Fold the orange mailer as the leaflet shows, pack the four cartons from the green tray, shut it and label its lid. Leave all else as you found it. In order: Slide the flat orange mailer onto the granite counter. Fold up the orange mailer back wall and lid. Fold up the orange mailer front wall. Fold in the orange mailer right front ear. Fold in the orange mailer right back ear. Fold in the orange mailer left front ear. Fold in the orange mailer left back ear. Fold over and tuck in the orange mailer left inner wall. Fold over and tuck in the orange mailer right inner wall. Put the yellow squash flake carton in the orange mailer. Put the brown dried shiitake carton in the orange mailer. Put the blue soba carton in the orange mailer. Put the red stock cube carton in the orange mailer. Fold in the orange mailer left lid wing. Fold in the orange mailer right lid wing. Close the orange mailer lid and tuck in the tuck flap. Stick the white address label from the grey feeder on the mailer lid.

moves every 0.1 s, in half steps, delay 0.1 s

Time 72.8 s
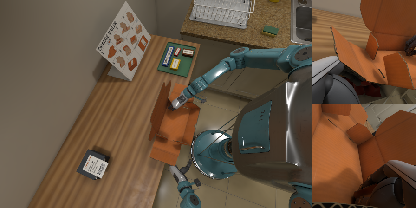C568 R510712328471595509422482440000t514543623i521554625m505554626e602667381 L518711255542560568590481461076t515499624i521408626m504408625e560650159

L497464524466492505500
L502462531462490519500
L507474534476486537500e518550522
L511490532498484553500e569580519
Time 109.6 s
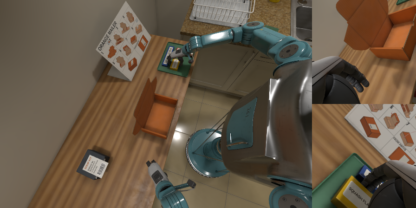C568 R517710409500600500405500532056t515512624i521583625m504582625e612647404 L488678240500600500566500425040t515481624i521426626m504426625e538624158

Ri500495500m500498500
Rt500499500i500499500
Rt500504500i500498500m500499500
Rt501509499i500496499m500497499
Rt501512499i500494499m500496499
hold
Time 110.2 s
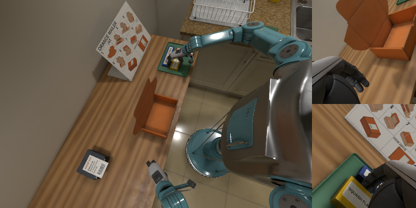C568 R517710409500600500405500532051t515513624i521579625m504579625e612647404 L488678240500600500566500425040t515481624i521426626m504426625e538624158

Rt500511499i500493499m500495499
hold
Ri500493500
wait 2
R498472494
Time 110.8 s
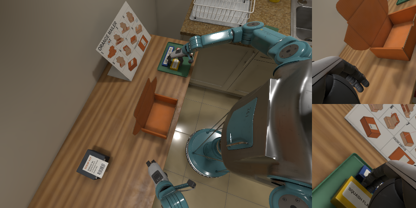C568 R517710409500600500405500532050t515514624i521579626m504579625e612647404 L488678240500600500566500425040t515481624i521426626m504426625e538624158

R497440484
R495416468
R495412447
R491420429
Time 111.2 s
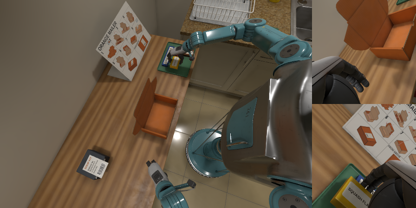C568 R517697405500600500405500532050t515514624i521579626m504579625e612644405 L488678240500600500566500425040t515481624i521426626m504426625e538624158

R488436415
R487462399
R483482383
R480498372e435536469
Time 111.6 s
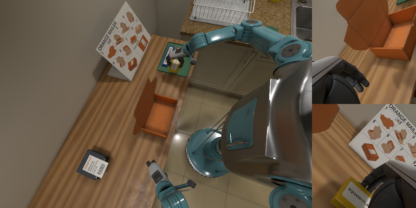C568 R514686386500600500405500532050t515514624i521579626m504579625e607644405 L488678240500600500566500425040t515481624i521426626m504426625e538624158

R474502369
R470504369
R464506371
R458506371
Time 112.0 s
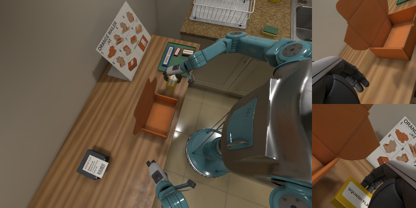C568 R508686358500600500405500532050t515514624i521579626m504579625e591653396 L488678240500600500566500425040t515481624i521426626m504426625e538624158

R452504373
R450504373e411514412
R454504383e422506415
R468502420e452502440
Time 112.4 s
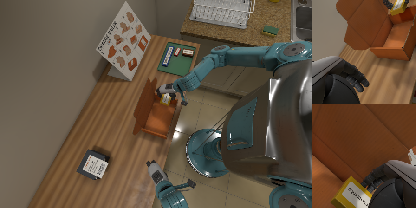C568 R499687332500600500405500532050t515514624i521579626m504579625e572658378 L488678240500600500566500425040t515481624i521426626m504426625e538624158

R487500462
hold
R500500500
hold
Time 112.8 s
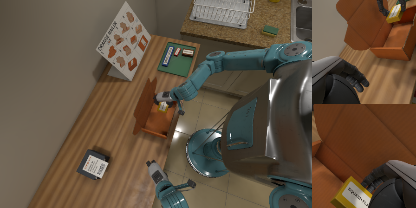C568 R496687324500600500405500532050t515514624i521579626m504579625e565659370 L489678241500600500566500425040t515481624i521426626m504426625e538624158

hold
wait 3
R501500502
hold
hold
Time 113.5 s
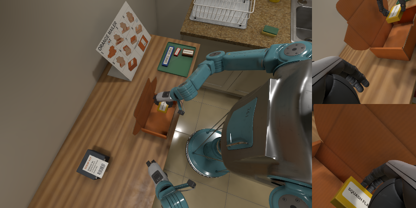C568 R496687324500600500405500532050t515514624i521579626m504579625e565659370 L488678240500600500566500425040t515481624i521426626m504426625e538624158

hold
R500540500
R498578501
R498592501
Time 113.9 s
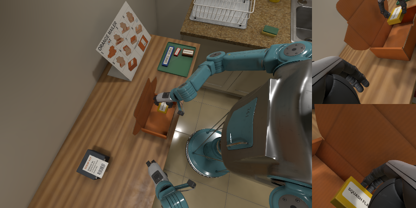C568 R496693324500600500405500532050t515514624i521579626m504579625e566660370 L488678240500600500566500425040t515481624i521426626m504426625e538624158

R498582501
R500564500
R500542500t501508499i499495499m501497499
R498520501t500503500i500498500m500499500
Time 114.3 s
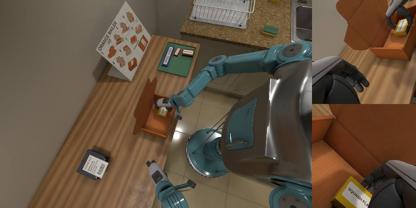C568 R495708324500600500405500532050t515514624i521579626m504579625e571666368 L488678240500600500566500425040t515481624i521426626m504426625e538624158

Rt500499500i500501500m500501500
Rt500499500i500501500
Rt500498500i500502500m500502500
Rt500498500i500503500m500503500
Rt500495500i500506500m500505500
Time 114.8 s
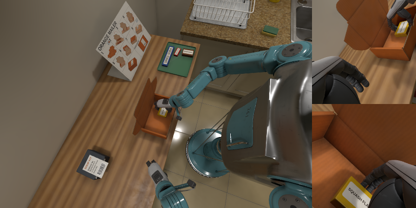C568 R495710324500600500405500532054t515511624i521580626m504581625e572667367 L488678240500600500566500425040t515481624i521426626m504426625e538624158

Rt500497500
Ri500503500
hold
hold
hold
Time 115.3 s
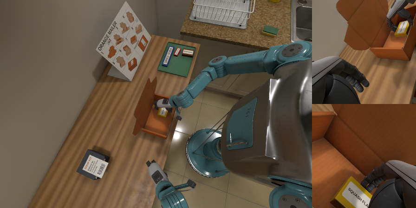C568 R495710324500600500405500532063t515508624i521586626m504585625e572667368 L488678240500600500566500425040t515481624i521426626m504426625e538624158

R502454499e489482512
R505412502e479468520
R510402518
R519420538t500499500m500501500
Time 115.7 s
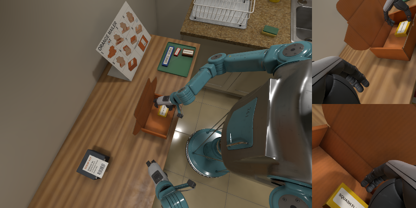C568 R496698325500600500405500532063t515508624i521586626m504585625e570663370 L488678240500600500566500425040t515481624i521426626m504426625e538624158

R528446571
R537468595t500499500i500501500m500502500
R545486614500502500500t500499500
R547494619500506500500t500499500i500501500e583474582
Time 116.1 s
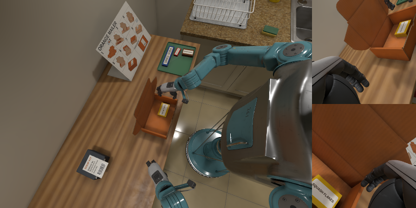C568 R502688341500600500405500532065t515507624i521587626m504587625e575659381 L488678240500600500566500425040t515481624i521426626m504426625e538624158

R546498617500514500500i500501500
R544498612500524500500
R542500604499536498500
R540500598499548498500
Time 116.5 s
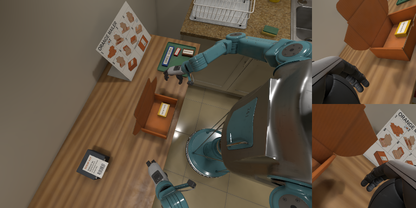C568 R512688365499600500410500544066t515506624i521587626m504587625e592654395 L488678240500600500566500425040t515481624i521426626m504426625e538624158

R538500593502558499500
R539500588502564499500
R538500586502566499500e516492509
R536500587500566500500e511490509
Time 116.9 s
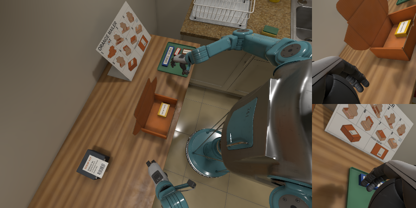C568 R520688384500600500436500577066t515506624i521587626m504587625e600652399 L488678240500600500566500425040t515481624i521426626m504426625e538624158

R536500587500568500500
R538502586502568499500
R538500586502566499500
R536500587500564500500
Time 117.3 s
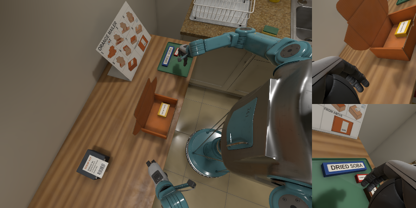C568 R528688402499600500480500598066t515506624i521587626m504587625e602651400 L488678240500600500566500425040t515481624i521426626m504426625e538624158

R535506585499560498500
R535514585501552497500
R536528587502538499500e515492507
R537540584502524499500e525490511
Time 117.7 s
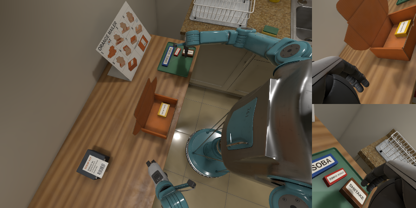C568 R536690421500600499521500598066t515506624i521587626m504587625e602651401 L488678240500600500566500425040t515481624i521426626m504426625e538624158

R532540569
R521534550
R512518528
hold
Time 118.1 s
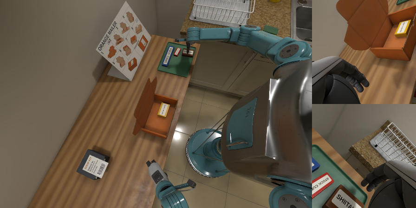C568 R541697434501600500528500596066t515506624i521587626m504587625e607649402 L488678240500600500566500425040t515481624i521426626m504426625e538625158

R500500500
hold
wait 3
R497500499
hold
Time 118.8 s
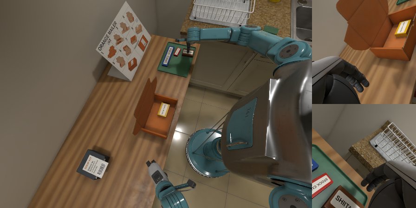C568 R542698434500600500528500596066t515506624i521587626m504587625e608649402 L488678240500600500566500425040t515481624i521426626m504426625e538625158

hold
hold
R500534500
R502566499
R502570499
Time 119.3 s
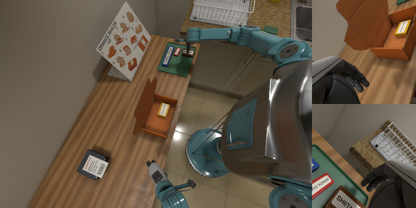C568 R541700434500600500528500596066t515506624i521588626m504587625e607650402 L488678240500600500566500425040t515481624i521426626m504426625e538625158

R500552500
R500530500
hold
hold
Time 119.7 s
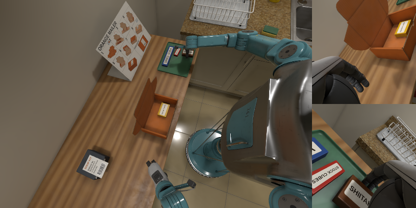C568 R542711434501600500528500596066t515506624i521588626m504587625e607654399 L488678240500600500566500425040t515481624i521426626m504426625e538625158

Rt500503500i500498500m500497500
Rt500505500i500496500m500495500
Rt500505500i500496500m500495500
Rt500505500i500496500m500495500
Rt500504500i500496500m500495500
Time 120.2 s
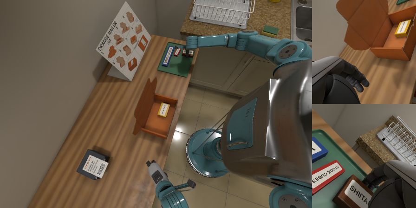C568 R542711434500600500528500596058t515510624i521584626m504583625e607654399 L488678240500600500566500425040t515481624i521426626m504426625e538625158

Rt500504500i500495500m500495500
Rt500499500i500495500m501500500
Ri500495500m500501500
Rt500504500i500499500m500498500
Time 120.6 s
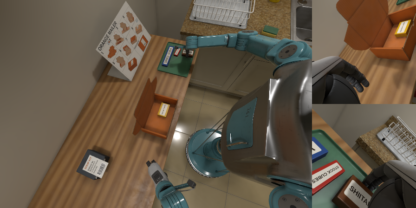C568 R542711434500600500528500596053t515512624i521580626m504580625e607654399 L488678240500600500566500425040t515481624i521426626m504426625e538625158

Rt501510499i500498499m500496499
Rt501513499i500495499m500496499
hold
Rt500511499i500493499m500495499
hold
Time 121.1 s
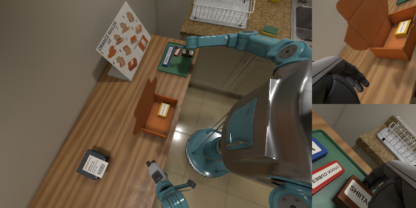C568 R542711434500600500528500596050t515514624i521579625m504579625e607654399 L488678240500600500566500425040t515481624i521426626m504426625e538625158

hold
R498472494
R493440486
R487416468
R481412451500498500500e484478510
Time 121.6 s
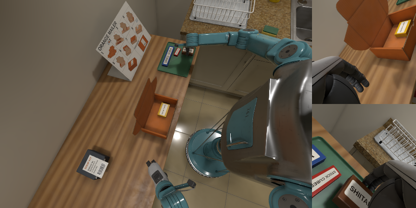C568 R541703432500600500528500596050t515514624i521579625m504579625e607653400 L488678240500600500566500425040t515481624i521426626m504426625e538625158

R474420441500490500500
R471436434500478500500
R468460424497462499500
R465480417497448499500
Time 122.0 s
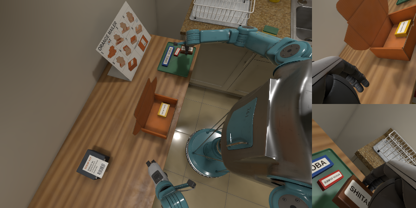C568 R535688419500600501517499599050t515514624i521579625m504579625e604650402 L488678240500600500566500425040t515481624i521426626m504426625e538625158

R462492414500440500500
R461500412500436500500
R461502410498434501500
R460504408498432501500e493500498
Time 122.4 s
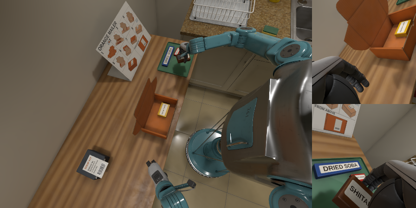C568 R527686401500600501473499596050t515514624i521579625m504579625e603651401 L488678240500600500566500425040t515481624i521426626m504426625e538625158

R461502410500432500500
R461502410500434500500
R460502408498434501500
R460502408498436501500
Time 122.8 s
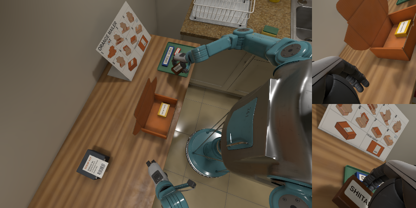C568 R519687382500600501431500572050t515514624i521579625m504579625e600651400 L488678240500600500566500425040t515481624i521426626m504426625e538624158

R461502404498444501500
R459502400500454500500
R456502395500464500500e436516462
R456504388498474501500e428516451
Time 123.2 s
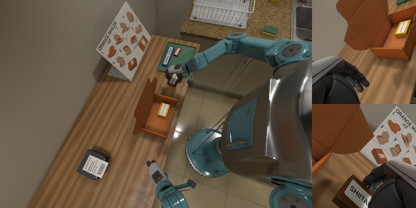C568 R511688361500600501409500541050t515514624i521579625m504579625e592654395 L488678240500600500566500425040t515481624i521426626m504426625e538624158

R456504382498486501500e421520436
R454502376500494500500e415520419
R452502373500498500500e416516408
R452502373e422510402
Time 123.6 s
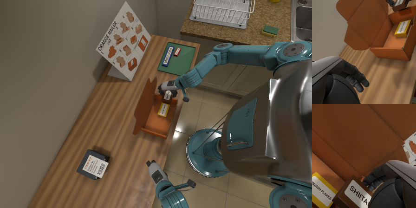C568 R501688336500600500405500532050t515514624i521578625m504579625e576658382 L488678240500600500566500425040t515481624i521426626m504426625e538624158

R455502374e429502397
R456502376e437494397
R461502393
R469502415
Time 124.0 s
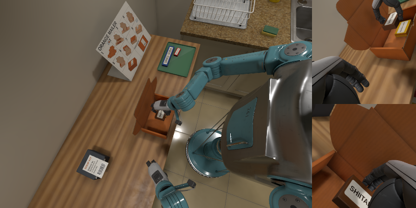C568 R491689310501600500405501532050t515514624i521578625m504579625e560659361 L488678240500600500566500425040t515481624i521426626m504426625e538624158

R482500453
hold
hold
R501500502
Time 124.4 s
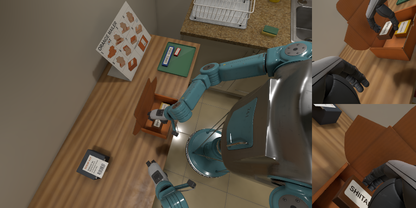C568 R488689302500600500405500532050t515514624i521578625m504579625e556657350 L488678240500600500566500425040t515481624i521426626m504426625e538624158

hold
R500522500
R496558501
R497584503
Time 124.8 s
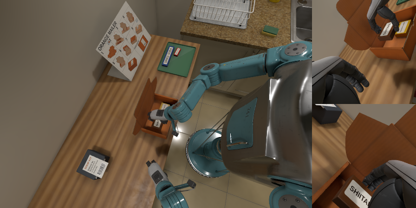C568 R488692302500600500405500532050t515514624i521578625m504579625e556658350 L488678240500600500566500425040t515481624i521426626m504426625e538624158

R497588503
R498576501e516520497
R498554501
R498530501t501506500i500497500m500498500
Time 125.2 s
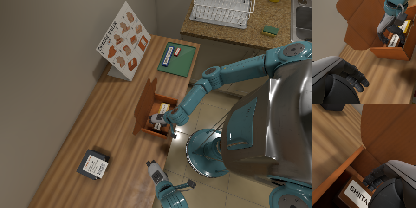C568 R487709302500600500405500532050t515514624i521578625m504579625e560663349 L488678240500600500566500425040t515481624i521426626m504426625e538624158

R500512500t500501500i500499500m500499500
Rt500499500i500501500m500501500
Rt500499500i500502500m500502500
Rt500498500i500502500m500503500
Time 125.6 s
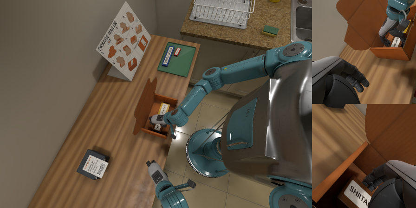C568 R487711302500600500405500532053t515512624i521580625m504580625e561664348 L488678240500600500566500425040t515481624i521426626m504426625e538624158

Rt500498500i500503500m500503500
Rt500496500i500505500m500505500
hold
Rt500498500
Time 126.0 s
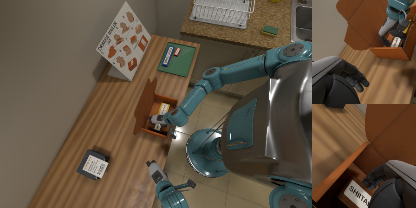C568 R487711302500600500405500532060t515509625i522584625m504584625e561664348 L488678240500600500566500425040t515481624i521426626m504426625e538624158

hold
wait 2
R502454499
R503410503
R507398514
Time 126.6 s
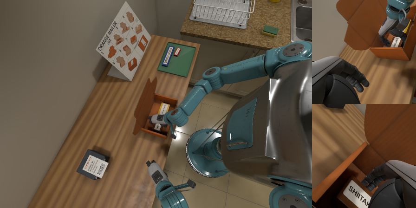C568 R487708302500600500405500532063t515508625i522586625m504586625e560664349 L488678240500600500566500425040t515481624i521426626m504426625e538625158

R515414533t500502500i500498500m500498500e490474539
R525440561t500504500i499497500m500499500e509484563
R535464590t500502500i500497500m500498500e530494581
R542484610t500502500i500498500e549502595
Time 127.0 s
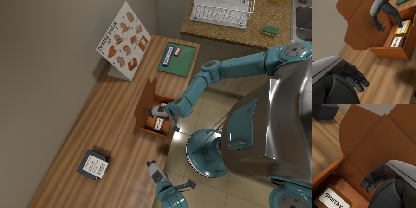C568 R490690309500600500405500532060t515509625i521584625m504585625e559659357 L488678240500600500566500425040t515481624i521426626m504426625e538625158

R544494622t500506500i500495500m500497500e564500601
R546500628t500499500i500499500m500499500e577496601
R548498627t500503500i500497500m500498500e584488596
R545498626t500501500i500499500m500498500e585480589
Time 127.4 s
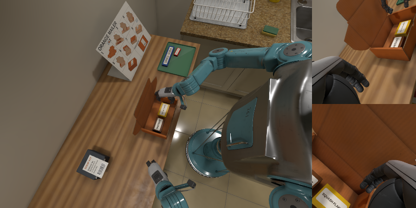C568 R499688334500600500405500532053t515513625i521580625m504583625e572659378 L488678240500600500566500425040t515481624i521426626m504426625e538624158

R538498629t500502500i500498500m500499500e587472580
R529500629t500506500i500496500m500498500e583466569
R521500630t500500499i500499500m500499500e577462558
R511500631t500504500i500497500m500497500e567460547
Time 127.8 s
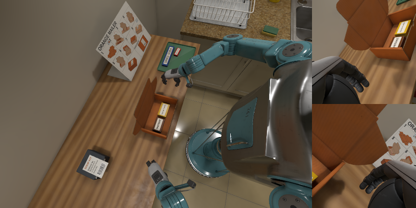C568 R508688360500600500405500532050t515515625i521578625m504581625e590653395 L488678240500600500566500425040t515481624i521426626m504426625e538624158

R502500635t500499500i500501500
R493500635
R491500634i500502500
R488504633
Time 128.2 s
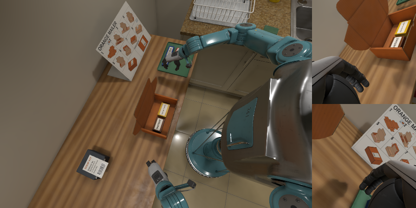C568 R509688385500600500405500532046t515517624i521577625m504579625e601646403 L488678240500600500566500425040t515481624i521426626m504426625e538624158

R489512628501502502500
R490524620
R491534609
R492540587
